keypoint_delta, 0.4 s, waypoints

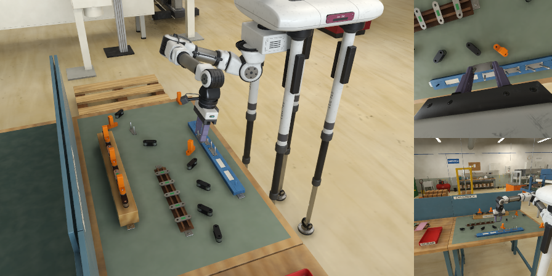R -19 761 1125, -19 98 -8, -37 0 93, 43. Base. Camera 1738, 0 57 82, 100 -1 0

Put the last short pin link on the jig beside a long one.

R571548463499500511507500488 B500500500
